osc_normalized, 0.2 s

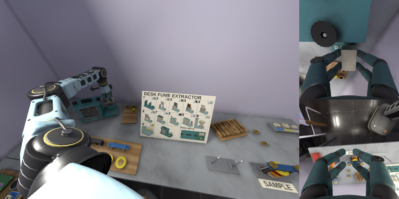R 432 -496 323, 0 0 -100, -41 91 0, 15, tips 19 -16 131, 19 16 131, -19 16 131, -19 -15 131. L 399 635 117, 0 -1 -100, 61 79 -1, 27, tips 18 21 130, 19 -22 131, -19 -22 131, -19 21 131. Base. Head 36 42. Camera 121 50 626, 60 44 -67, 59 -81 0

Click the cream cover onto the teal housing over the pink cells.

[0.000, 0.000, 0.000, 0.000, 0.000, 0.000, 0.72, 0.000, 0.000, 0.000, 0.000, 0.000, 0.000, 0.000, 0.000, 0.000, 0.000, 0.000, 0.000, 0.003, 0.000, -0.025, 0.000, 0.000, 0.000, 0.79, 0.000, 0.000, 0.000, 0.000, 0.000, 0.000, 0.000, 0.000, 0.000, 0.000, 0.000, 0.000, 0.000, 0.000, 0.000, 0.000, 0.000]
